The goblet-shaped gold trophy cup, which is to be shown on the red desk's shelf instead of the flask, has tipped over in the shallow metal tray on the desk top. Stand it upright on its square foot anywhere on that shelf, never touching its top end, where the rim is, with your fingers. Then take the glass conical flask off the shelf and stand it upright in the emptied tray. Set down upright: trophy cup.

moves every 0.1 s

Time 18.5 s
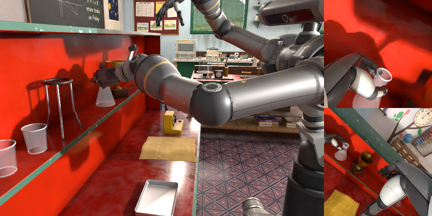C517 R513489510500600500401500517080t513490603i518589604m503590605r489590602l476588586e577493554 L452539471469542585594500535025t513479604i519441605m505442604r492466551l483467546e532537379

hold
L502495499r499499498l500499498
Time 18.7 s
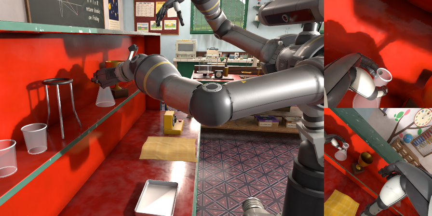C517 R513489510500600500401500517080t513490603i518589604m503590605r489590602l476588586e577493554 L452539471469542585594500535025t513479604i519441605m505442604r492466550l483467545e532537379

L507489498
L521488494500501500500e503495484
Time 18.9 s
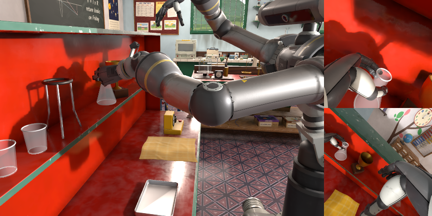C517 R512489510500600500401500517080t513490603i518589604m503590605r489590602l476588586e577493554 L453537471469542585594500535025t513479604i519441605m505442604r492466548l482466544e532536378

L535491489500502500500e508498473
L543495484500502500500t502482495r500499499l500499499e512502468
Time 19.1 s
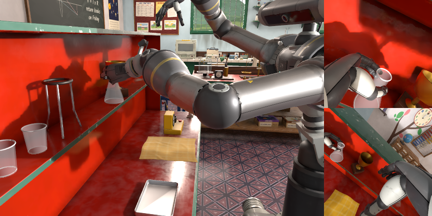C517 R513489510500600500401500517080t513490603i518589604m503590605r489590602l476588586e577493554 L463535468470542585594500533025t512479604i519441605m505442604r491466548l482466544e533536372

L547499483501503500500e514504466
L546508480500504500500e518507464
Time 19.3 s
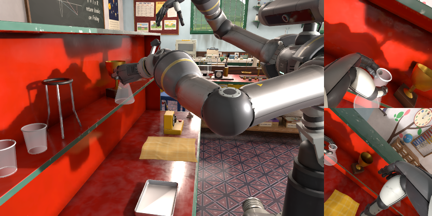C517 R513489510500600500401500517080t513490603i518589604m503590605r489590602l476588586e577493554 L473535464472542586595500531025t513479604i519441605m505442604r492465547l482465543e537537364

L541517476500504499500e522509463
L532526472500504499500e525511463
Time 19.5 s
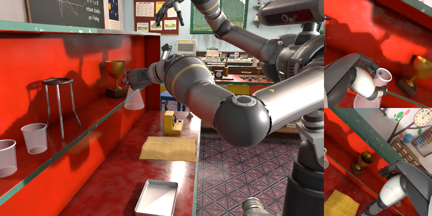C517 R512489510500600500401500517080t513490603i518589604m503590605r489590602l476588586e577493554 L480538460474542587596500529025t513479604i519441605m505442604r492465547l482465543e541539357

L524535471500505500500e528513465
L518540471500505500500e530512467
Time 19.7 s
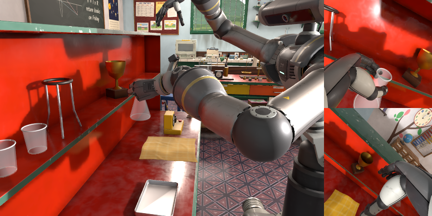C517 R513489510500600500401500517080t513490603i518589604m503590605r489590602l476588586e577493554 L487548452477542588597500525025t513479604i519441605m505442604r492465547l482465543e547542349

L516540470500505500500e530510469
L517540470500505500500e530508472
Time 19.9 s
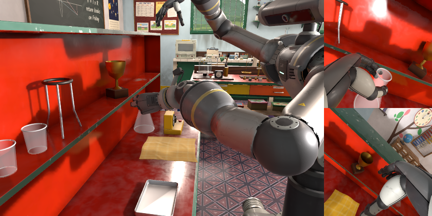C517 R513489510500600500401500517080t513490603i518589604m503590605r489590602l476588586e577493554 L491557445481542589598500522025t513479604i519441605m505442604r492465547l482465543e554544342

L516540471500505500500e531506475
L516540471500504500500e530504478
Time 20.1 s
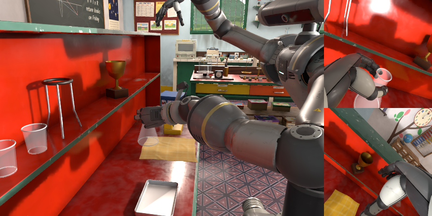C517 R512488510500600500401500517080t513490603i518589604m503590605r489590602l476588586e577493554 L494566439484542589598500518025t513479604i519441605m505442604r492465547l482465543e561545336

L516540471500504500500
L514543473500505500500
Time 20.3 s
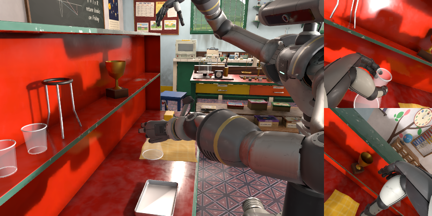C517 R513489510500600500401500517080t513490603i518589604m503590605r489590602l476588586e577493554 L498575432487542590599500515025t513479604i519441605m505442604r492465547l482465543e567546332

L512544476500504500500
L510545482500503500500
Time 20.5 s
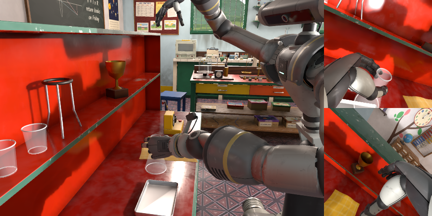C517 R512489510500600500401500517080t513490603i518589604m503590605r489590602l476588586e577493554 L501585427489542590599500512025t513479604i519441605m505442604r492465547l482465543e573549329

L507543488500503500500
L503533495
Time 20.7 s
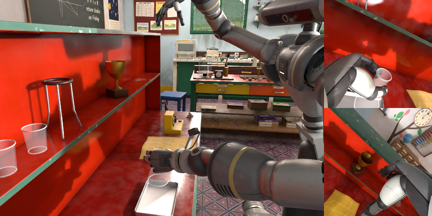C517 R513489509500600500401500517080t513490603i518589604m503590605r489590602l476588586e577493554 L502594425491542590600500510025t513479604i519441605m505442604r492465547l482465543e576554330

L500521498500501500500
L500510500
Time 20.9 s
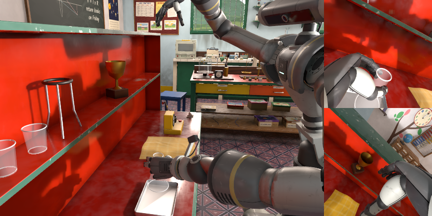C517 R512489510500600500401500517080t513490603i518589604m503590605r489590602l476588586e577493554 L502597425492542590600500509025t513479604i519441605m505442604r492465547l482465543e577557331

L500503500
hold
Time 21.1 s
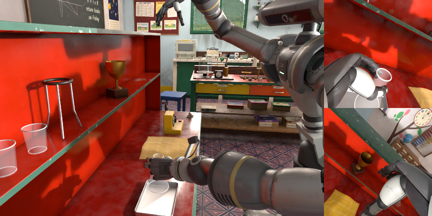C517 R513489509500600500401500517080t513490603i518589604m503590605r489590602l476588586e577493554 L502598425492542590600500509025t513479604i519441605m505442604r492465547l482465543e578558331

hold
L500507500499500499500
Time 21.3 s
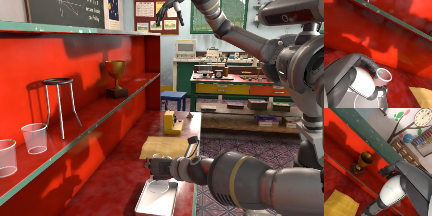C517 R513489510500600500401500517080t513490603i518589604m503590605r489590602l476588586e577493554 L502598425492542590600500509025t513479604i519441605m505442604r492465547l482465543e578558331

L500514500498500499500
L500520500498500500500
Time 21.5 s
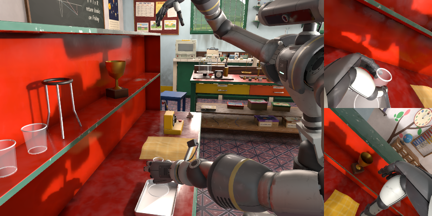C517 R513489510500600500401500517080t513490603i518589604m503590605r489590602l476588586e577493554 L502602425492544590600499509025t513479604i519441605m505442604r492465547l482465543e577559332

L500523500497500500500
L500518500
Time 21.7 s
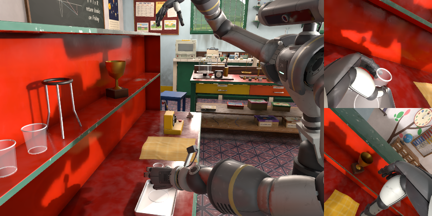C517 R512489510500600500401500517080t513490603i518589604m503590605r489590602l476588586e577493554 L502607425492546589600499509025t513479604i519441605m505442604r492465547l482465543e578562333

L500511500
L500506500
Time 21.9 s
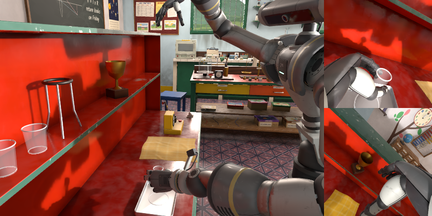C517 R513489510500600500401500517080t513490603i518589604m503590605r489590602l476588586e577493554 L502609425492546589600499509025t513479604i519441605m505442604r492465547l482465543e578563334

hold
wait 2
Lt500491498i500504499m500504499
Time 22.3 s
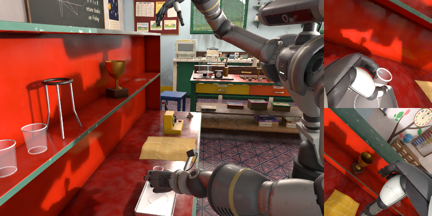C517 R513489510500600500401500517080t513490603i518589604m503590605r489590602l476588586e577493554 L502609425492546589600500509025t513479604i519441605m505442604r492465547l482465543e578564334

Lt499500500i499500500m500501500
Lt500501500i500499500m500499500
hold
Lt500501500i500499500m500499500
Li500499500m500499500
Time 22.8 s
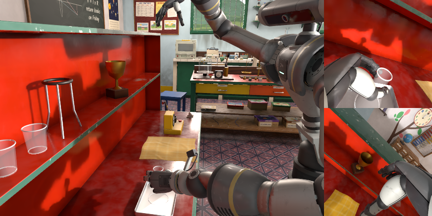C517 R513489510500600500401500517080t513490603i518589604m503590605r489590602l476588586e577493554 L502609425492546589600499509029t513482604i520440605m505440605r492465547l482465543e578564334

Lt500503500i500496500m500496500
Li500497500m500497500
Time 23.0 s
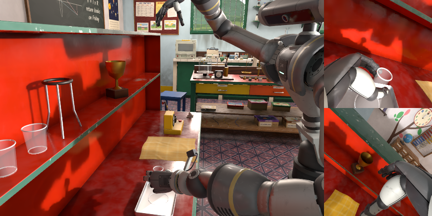C517 R513489510500600500401500517080t513490603i518589604m503590605r489590602l476588586e577493554 L502609425492546589600499509031t513482604i520439605m505439605r492465547l482465543e578564334

Lt500503500r500500501l500500501
Lm500499500r500501503l500501503
L500498497t500504500i500497500m500497500
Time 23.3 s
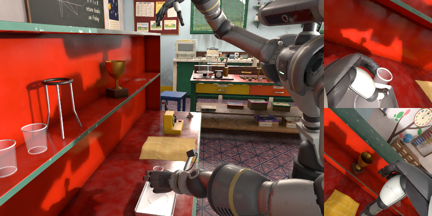C517 R513489510500600500401500517080t513490603i518589604m503590605r489590602l476588586e577493554 L502609425492546589600499509035t513485604i520436605m505437605r492465548l482465544e578564334

L501495491t500507500i500494500m500493500r500501506l500502504
L501490482t500510500i500491500m500490500l500500503
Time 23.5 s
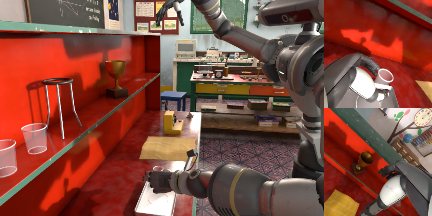C517 R512489510500600500401500517080t513490603i518589604m503590605r489590602l476588586e577493554 L502608423492546589600499509041t513487604i520434605m505434605r492466551l482466546e579563333

L502485474t500510500i500491500m500490500
L501479467r500500502l501500501
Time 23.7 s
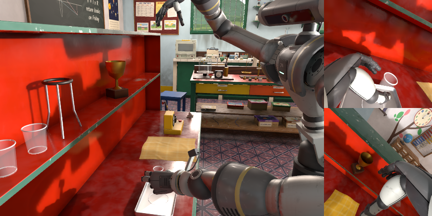C517 R513489510500600500401500517080t513490603i518589604m503590605r489590602l476588586e577493554 L502606419492546589600499509050t513492604i520429605m505429605r492466554l481467548e581558330

L499474464l500500501
L497471464l500500501
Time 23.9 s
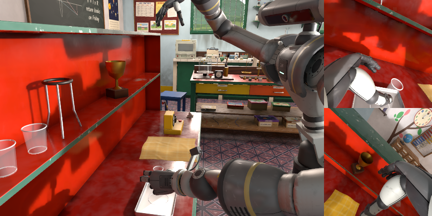C517 R513489510500600500401500517080t513490603i518589604m503590605r489590602l476588586e577493554 L502601412492546588600499509059t513497604i520425605m505425605r492466555l482467548e583551325

L497471466l500500501
L497475472
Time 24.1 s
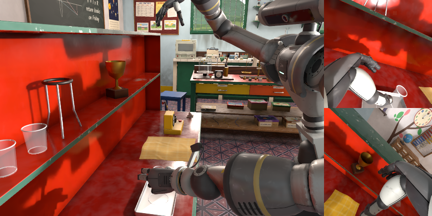C517 R513489510500600500401500517080t513490603i518589604m503590605r489590602l476588586e577493554 L502593402492546588600499509060t513497604i520425605m505424605r492466555l482466549e586543322

L497481480
L498489488
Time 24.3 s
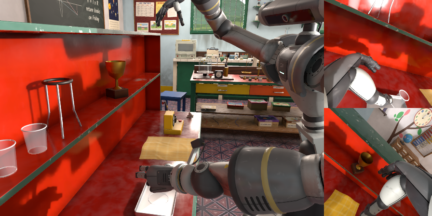C517 R513489510500600500401500517080t513490603i518589604m503590605r489590602l476588586e577493554 L501589398492546589600499509060t513497604i520425605m505424605r492466555l482467549e587538321

hold
hold
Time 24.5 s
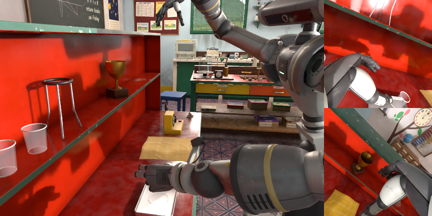C517 R513489510500600500401500517080t513490603i518589604m503590605r489590602l476588586e577493554 L501587396492546589600499509060t513497604i520425605m505424605r492466555l482467549e587537320

L500500500
hold
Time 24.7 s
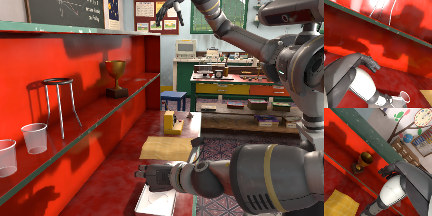C517 R513489510500600500401500517080t513490603i518589604m503590605r489590602l476588586e577493554 L501587396492546589600499509060t513497604i520425605m505424605r492466555l482467549e587537320

hold
hold
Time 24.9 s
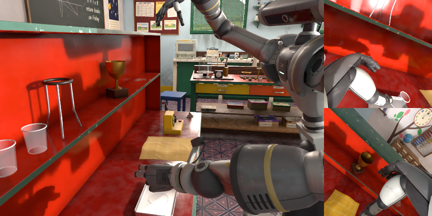C517 R513489510500600500401500517080t513490603i518589604m503590605r489590602l476588586e577493554 L501587396492546589600499509060t513497604i520425605m505424605r492466555l482467549e587537320

hold
hold
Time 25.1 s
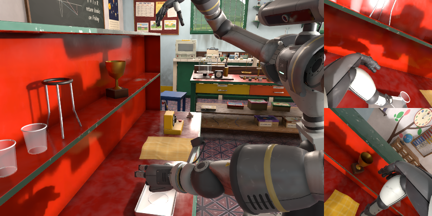C517 R513489510500600500401500517080t513490603i518589604m503590605r489590602l476588586e577493554 L501587396492546589600499509060t513497604i520425605m505424605r492466555l482467549e587537320

hold
hold
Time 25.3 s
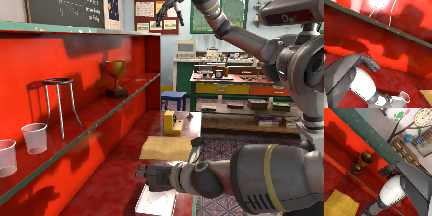C517 R513489510500600500401500517080t513490603i518589604m503590605r489590602l476588586e577493554 L501587396492546589600499509060t513497604i520425605m505424605r492466555l482467549e587537320

done
